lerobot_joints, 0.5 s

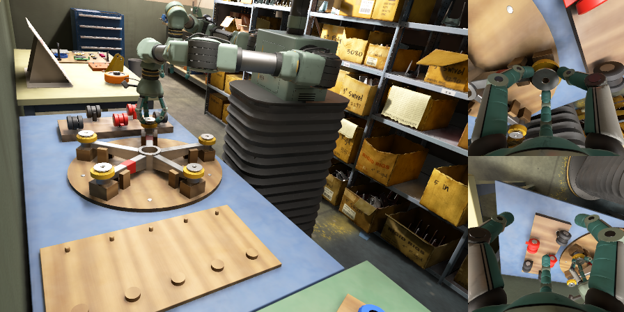R joints 95 73 -78 125 -125 129 102, 364 -360 221, 0 0 -100, 10 100 0, 105, tips 0 -64 147, 51 30 147, -51 30 147. L joints 93 -8 -100 68 -113 96 -36, 508 -123 104, 2 -1 -100, 14 -99 1, 44, tips 0 29 147, 27 -15 146, -26 -15 146. Torso joints 349. Base. Camera 710 1035 523, -40 -81 -42, -91 39 12
{"right_j1.pos": 95.2, "right_j2.pos": 72.7, "right_j3.pos": -77.8, "right_j4.pos": 124.7, "right_j5.pos": -125.4, "right_j6.pos": 129.4, "right_j7.pos": 102.4, "right_grip.pos": 74, "right_thumb_x.pos": 0.0, "right_thumb_y.pos": -64.1, "right_thumb_z.pos": 146.8, "right_index_x.pos": 50.9, "right_index_y.pos": 29.6, "right_index_z.pos": 146.8, "right_middle_x.pos": -51.0, "right_middle_y.pos": 29.6, "right_middle_z.pos": 146.8, "left_j1.pos": 92.6, "left_j2.pos": -7.5, "left_j3.pos": -100.5, "left_j4.pos": 67.9, "left_j5.pos": -113.4, "left_j6.pos": 95.8, "left_j7.pos": -36.1, "left_grip.pos": 31, "left_thumb_x.pos": 0.0, "left_thumb_y.pos": 29.5, "left_thumb_z.pos": 146.6, "left_index_x.pos": 26.6, "left_index_y.pos": -15.1, "left_index_z.pos": 146.5, "left_middle_x.pos": -26.0, "left_middle_y.pos": -14.8, "left_middle_z.pos": 146.0, "t1.pos": 348.6, "forward.pos": 0.0, "left.pos": 0.0, "turn_left.pos": 0.0}

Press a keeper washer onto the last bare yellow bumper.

{"right_j1.pos": 96.1, "right_j2.pos": 72.8, "right_j3.pos": -79.0, "right_j4.pos": 124.7, "right_j5.pos": -124.8, "right_j6.pos": 128.7, "right_j7.pos": 91.3, "right_grip.pos": 54, "right_thumb_x.pos": 0.0, "right_thumb_y.pos": -47.9, "right_thumb_z.pos": 146.8, "right_index_x.pos": 38.2, "right_index_y.pos": 22.4, "right_index_z.pos": 146.8, "right_middle_x.pos": -38.2, "right_middle_y.pos": 22.4, "right_middle_z.pos": 146.8, "left_j1.pos": 92.7, "left_j2.pos": -7.5, "left_j3.pos": -100.5, "left_j4.pos": 67.9, "left_j5.pos": -113.4, "left_j6.pos": 95.9, "left_j7.pos": -36.2, "left_grip.pos": 36, "left_thumb_x.pos": 0.0, "left_thumb_y.pos": 32.5, "left_thumb_z.pos": 146.6, "left_index_x.pos": 29.1, "left_index_y.pos": -16.7, "left_index_z.pos": 146.5, "left_middle_x.pos": -28.4, "left_middle_y.pos": -16.5, "left_middle_z.pos": 145.9, "t1.pos": 348.5, "forward.pos": 0.0, "left.pos": 0.0, "turn_left.pos": 0.0}
